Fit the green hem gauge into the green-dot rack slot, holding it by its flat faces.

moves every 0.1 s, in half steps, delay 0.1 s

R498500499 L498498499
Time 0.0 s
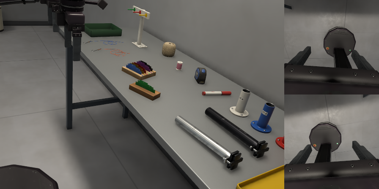C528 R455575442500600500542500409110e397531374 L424574503500600500542500409110e334528499

Le501500487
Le502500468
Le505500457
Le509500454
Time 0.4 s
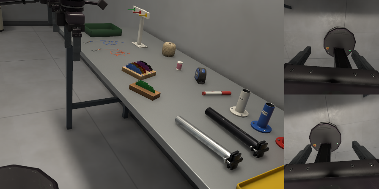C528 R455576442500600500542500409110e397531374 L424574503500600500542500409110e335528493

L498500499e513500455
Le515500455
Le519500456
Le522500457
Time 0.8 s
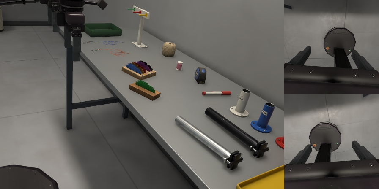C528 R455576442500600500542500409110e397531374 L424574503500600500542500409110e338528483

L502500499500500500460e524500465
L516502498503504495460e517506495
L534504495506508490460e512514530
R498498501 L554508494509514487460
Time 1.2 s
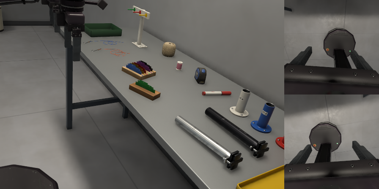C528 R455576442500600500542500409110e397531374 L428575503503600502539501408090e342530482

L575508493510520483460
L586508490511522480460
L593506486509524479460
L597502483507528480500
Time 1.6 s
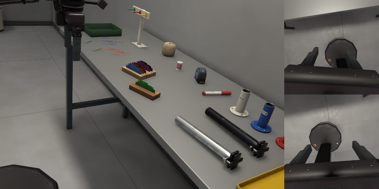C528 R455575442500600500542500409110e397531374 L444576501516598508526504403069e348534497

L600498480506530482500
L600494478504530482500
L601490475502532485500
L601486473501534487500
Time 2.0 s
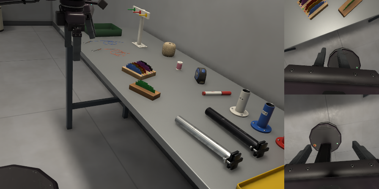C528 R455575442500600500542500409110e397531374 L466576497530595507504506400030e363537511

L598484472499534488500
L594480473497534490500
L590476474496534493500e592488480
L589474470495534495500
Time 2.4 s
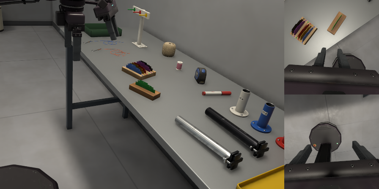C528 R455575442500600500542500409110e397531374 L488573491537593498479506402030e382536511

L587474471495534497500
L585474471493534498500
L584474474493534498500
L578474475495532497500
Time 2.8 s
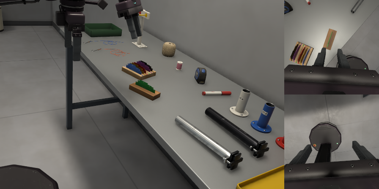C528 R455575442500600500542500409110e397531374 L508568485536592484454502411030e403530506

L570474477496530499500
L550480485496522499500
L528486490498512499500
L509494495
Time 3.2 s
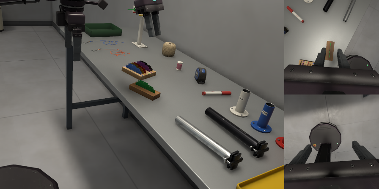C528 R456575442500600500542500409110e397531374 L522564481532591474438500422030e421519506

L500496500
L496500501499500498500
hold
hold
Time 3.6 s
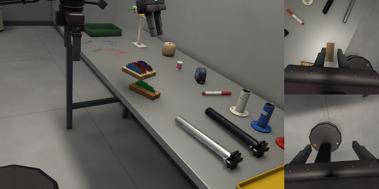C528 R455575442500600500542500409110e397531374 L523563480533591473437500423030e422517506

hold
hold
L496496501
L494496502
hold
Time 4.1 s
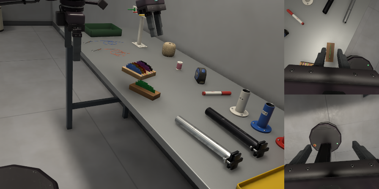C528 R455575442500600500542500409110e397531374 L523563480533591473437500422030e422518506

L496498501
hold
hold
R498502501 L498502501
R498512501e501514504 L496510501e504508501
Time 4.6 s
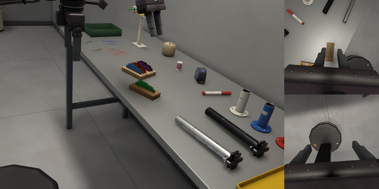C528 R455575442500600500542500409110e397531374 L523563480533591473437500422030e422518506

R498524501e501528504 L496522501e504522499
R498534501e501538504 L498534501e504534499
R498542501e501542502 L498542499e502536501
R498550501e501542502 L498550499e501538504
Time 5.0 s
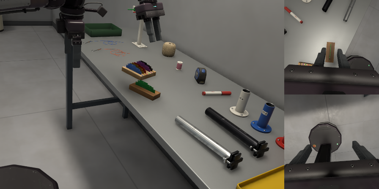C528 R456582442500600500542500409110e397536374 L523570481533591473437500422030e422522506

R496546501e501540502 L496546501e503538503
R496540501e501540502 L496538501e502536501
R498534499e501540504 L496532501e504536499
R498536499e501542504 L496536501e504536501
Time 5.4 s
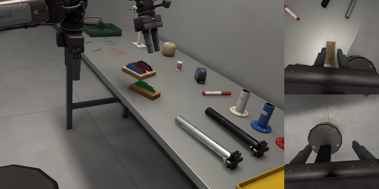C528 R455592442500600500542500409110e397544373 L522580480533591473437500422030e421531506

R498540501e501542504 L498540501e504538501
R498538501e501542504 L498536501e504536499
R498536501e501542504 L498536501e504536499
R496538501e501542504 L496538501e504536501
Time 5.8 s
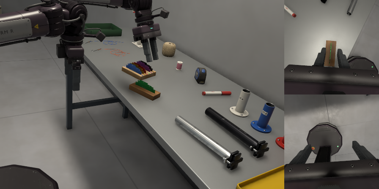C528 R456601442500600500542500409110e397553373 L523588481533591473437500422030e422540506

R496538501e501542504 L496536499e504536501
R498538501e501542504 L498538501e504536501
R498538501e501542504 L498538501e504536501
R498540501e501542504 L496538501e502538501
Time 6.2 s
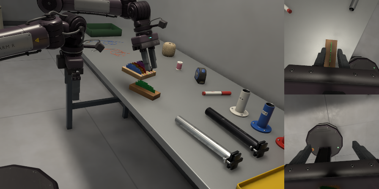C528 R455611442500600500542500409110e397564374 L523599480533591473437500422030e422551506

R498538501e501542504 L496536501e502538499
R498534501e501542504 L498534501e504536499
R498526501e502542506 L498526499e505534497
R498516501e502530506 L498514501e506522498
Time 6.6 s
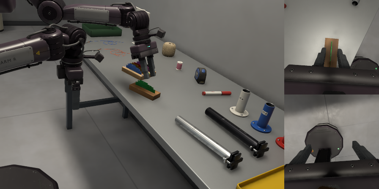C528 R455618442500600500542500409110e397571374 L522606481533591473437500422030e422558506

hold
hold
L496500499
hold
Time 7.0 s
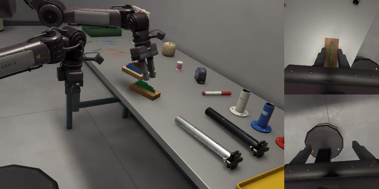C528 R455619442500600500542500409110e397575374 L523607481533591473437500422030e422561506

hold
L497512503
L495524503
L495530503
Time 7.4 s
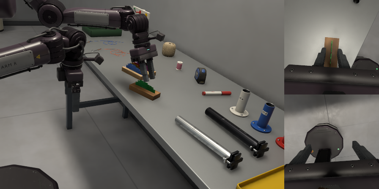C528 R455619442500600500542500409110e397575374 L522610481533591473437500422030e421562507

L495532503500502500484
L496530501
L498520501
L498510501
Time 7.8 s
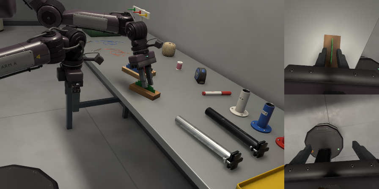C528 R455619442500600500542500409110e397575374 L522616481532591473436500423019e421562508

L498502501
hold
L498498501500498500486
hold
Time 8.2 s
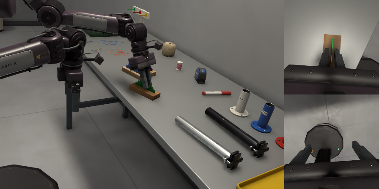C528 R455619442500600500542500409110e397575374 L522616481533591473436500423007e420562508

hold
hold
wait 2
L496492499
L496486499
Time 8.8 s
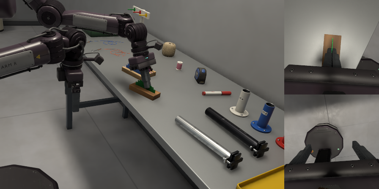C528 R455619442500600500542500409110e397575374 L522617481533591473437500422001e420562508

L498480501
L498478501
L498480501
L498484501
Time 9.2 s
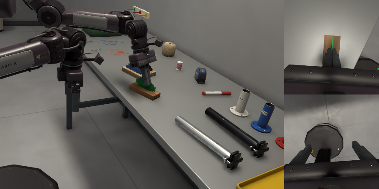C528 R455619442500600500542500409110e397575374 L522613481533591473437500423001e421562508

hold
hold
L498498501
hold
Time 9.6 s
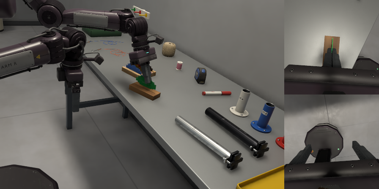C528 R455619442500600500542500409110e397575374 L522611481533591473437500422001e421562507

hold
L496490507500502500500
L496478516
L494466533
L492460550500502500500
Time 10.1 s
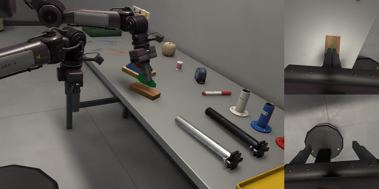C528 R455619442500600500542500409110e397575374 L522608483532591473436500423001e422561508

L492466570500504500500
R498498501 L490478586500504500500
L488490594500504500500
L488496596500504500500
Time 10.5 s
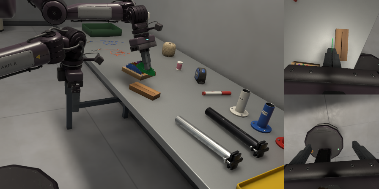C528 R455619442500600500542500409110e397575374 L520602497532591472435500424001e423559512

L490500594500504500500
L489500592500504500500
L490500587500504500500
L491498575500504500500
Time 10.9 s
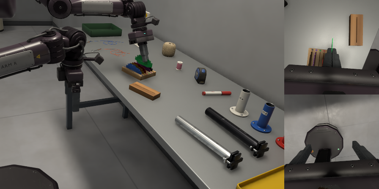C528 R455619442500600500542500409110e397575374 L518602521531591471432500427001e424553525

L491498552
L494498531
L497498513
L499498502
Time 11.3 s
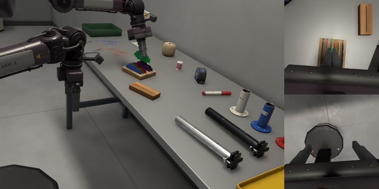C528 R455619443500600500542500409110e397575374 L517602531530591470431500428001e424550529

hold
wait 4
L497498497
L497498497500502500500
hold
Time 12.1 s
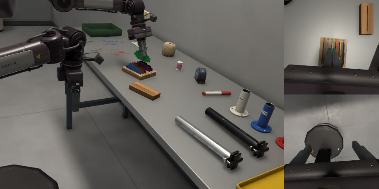C528 R455619442500600500542500409110e397575374 L517602531531591471431500428001e424550529

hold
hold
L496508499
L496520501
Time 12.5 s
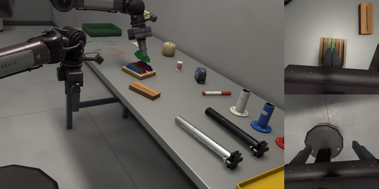C528 R455619442500600500542500409110e397575374 L517603531530591470430500428001e425550529

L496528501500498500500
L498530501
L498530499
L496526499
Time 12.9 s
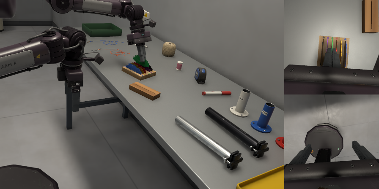C528 R455619442500600500542500409110e397575374 L517609531530591471431500428001e423552529

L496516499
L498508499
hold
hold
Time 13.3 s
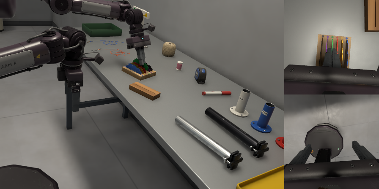C528 R455619442500600500542500409110e397575374 L517613531530591471431500428001e422553529

hold
L499500496
L501500496
L501500496
L499500498
L498502499
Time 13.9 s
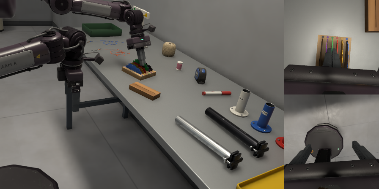C528 R455619442500600500542500409110e397575374 L517613531530591471431500428001e422553529

L498502499
hold
hold
L498498499
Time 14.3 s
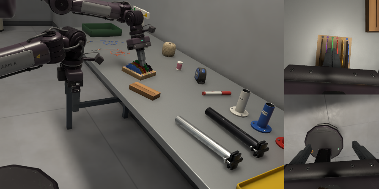C528 R455619442500600500542500409110e397575374 L518614531530591471431500428001e422553529

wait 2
L498502499
L498506499
L498506499
L498506499
L498506499
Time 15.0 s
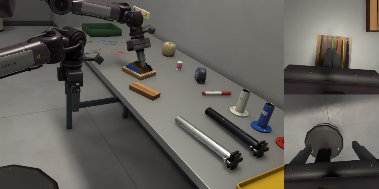C528 R455619442500600500542500409110e397575374 L518616531530591471431500428001e422553529

L498506499
hold
hold
L498502499
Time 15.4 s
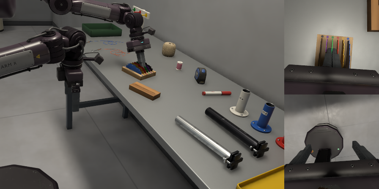C528 R455619442500600500542500409110e397574374 L518617531530591471431500428001e422553529

hold
L498502499500500500510
L498502499500500500506
L498500499
L498492499
L498480499
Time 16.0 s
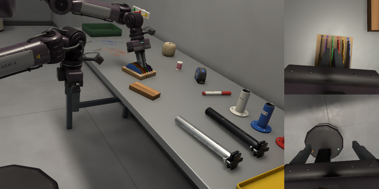C528 R455619442500600500542500409110e397575374 L518617531530591471431500428010e422553529

L498468499
L498460499499500498540
L498446499500500500540
L498438499500500500540e515486494
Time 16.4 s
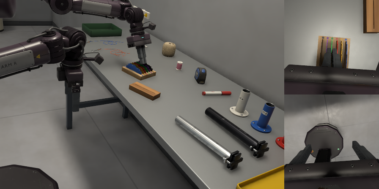C528 R455619442500600500542500409110e397575374 L517608531531591471431500428003e423552529

L498448499500500500540
L497466497500502500540
L498480499500500500531
L498492499
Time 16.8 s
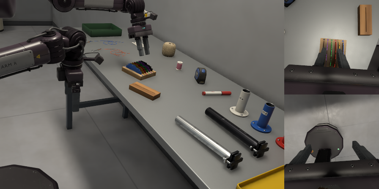C528 R455619442500600500542500409110e397574374 L518600531531591471430501428036e425550528

hold
hold
hold
hold
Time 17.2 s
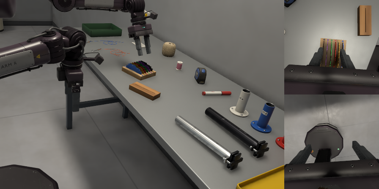C528 R455619442500600500542500409110e397574374 L518600531531591471431500428046e425550528

hold
hold
hold
hold
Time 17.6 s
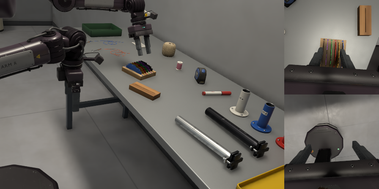C528 R455619442500600500542500409110e397574374 L518600531531591471431500428046e425550528

hold
hold
hold
hold
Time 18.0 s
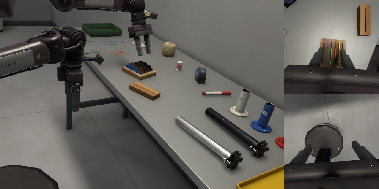C528 R455619442500600500542500409110e397574374 L518600531531591471431500428046e425550528

done
